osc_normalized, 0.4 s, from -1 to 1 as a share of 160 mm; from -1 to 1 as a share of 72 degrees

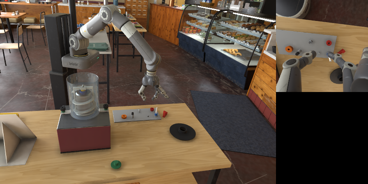R 661 -210 126, 1 1 -100, 89 45 1, 36, tips 0 -31 176, 30 125 157, 0 29 178, -30 122 159. Base. Camera 800 -1384 787, -16 87 -47, 97 21 6

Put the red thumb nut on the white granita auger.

[0.159, 0.177, -0.312, -0.004, 0.004, 0.088, 0.53, 0.000, 0.000, 0.000, 0.000, 0.000, 0.000, 0.000, 0.000, 0.000, 0.000, 0.000, 0.000, 0.000, 0.000, 0.000]
